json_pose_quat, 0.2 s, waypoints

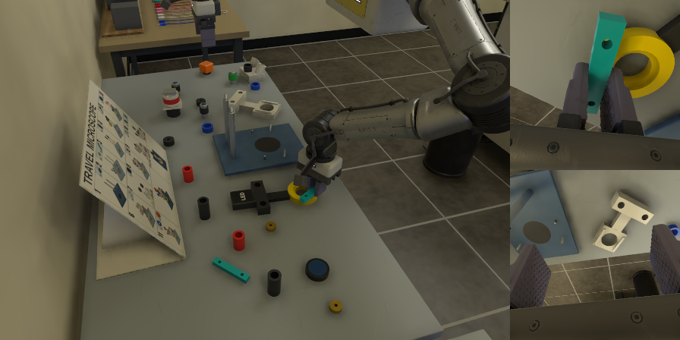R 489 -83 297, 0 0 -100, 0 -100 0, 94. L 308 375 53, 0 0 -100, 50 -86 0, 15. Base. Camera 645 1016 694, -21 -74 -64, -96 27 -1
{"right": {"position": [0.489, -0.083, 0.297], "rotation": [0.000, 1.000, 0.000, 0.000], "gripper": 0.094}, "left": {"position": [0.308, 0.375, 0.053], "rotation": [0.000, 0.965, 0.261, 0.000], "gripper": 0.015}, "base": [0.000, 0.000, 0.000]}

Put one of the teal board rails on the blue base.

{"right": {"position": [0.489, -0.083, 0.296]}, "left": {"position": [0.318, 0.320, 0.060], "rotation": [0.000, 0.983, 0.184, 0.000], "gripper": 0.000}}
